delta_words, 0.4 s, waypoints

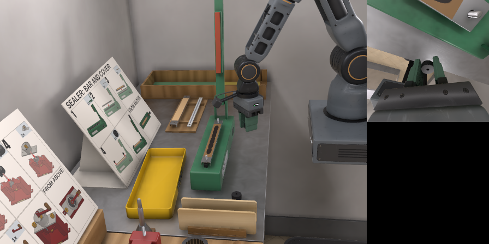R 159 630 1302, 1 100 0, -40 0 92, 24. Base. Camera 1559, -3 42 91, 100 8 0

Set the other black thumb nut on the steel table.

R right 4 down 57 near 1 ccw 2 close 24 B500500500
